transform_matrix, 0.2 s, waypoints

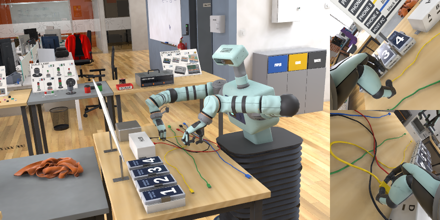R 545 -23 37, 0 -14 -99, -3 99 -14, 5, tips 15 27 90, 15 51 92, 5 38 53. L 503 333 131, 0 0 -100, -100 1 0, 15, tips 14 -20 90, 14 -58 92, 5 -37 62. Base. Camera 978 1626 696, -26 -93 -28, -96 28 -5
right matrix: -1.000 -0.029 -0.001 0.545 -0.029 0.990 -0.139 -0.023 0.005 -0.139 -0.990 0.037; gripper: 0.005; thumb: 0.015 0.027 0.090; index: 0.015 0.051 0.092; middle: 0.005 0.038 0.053
left matrix: -0.007 -1.000 0.001 0.503 -1.000 0.007 0.001 0.333 -0.001 -0.001 -1.000 0.131; gripper: 0.015; thumb: 0.014 -0.020 0.090; index: 0.014 -0.058 0.092; middle: 0.005 -0.037 0.062
base: 0.000 0.000 0.000

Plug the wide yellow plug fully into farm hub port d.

right matrix: -0.999 -0.043 -0.004 0.551 -0.042 0.991 -0.127 -0.023 0.009 -0.126 -0.992 0.036; gripper: 0.000; thumb: 0.017 0.044 0.081; index: 0.018 0.036 0.082
left matrix: -0.007 -1.000 0.001 0.503 -1.000 0.007 0.002 0.333 -0.002 -0.001 -1.000 0.131; thumb: 0.014 -0.021 0.091
